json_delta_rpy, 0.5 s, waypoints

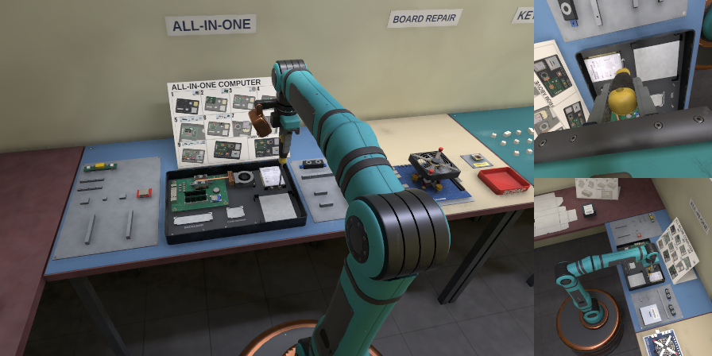R 558 78 182, 0 0 -100, -98 -18 0, 31. Camera -293 213 786, 75 -8 -65, -7 -100 3

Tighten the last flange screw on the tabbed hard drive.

{"arm": {"position": {"x": -5.0, "y": 3.1, "z": -3.1}, "rotation": {"roll": 0.0, "pitch": 0.1, "yaw": -72.5}, "grip": 0.19}}
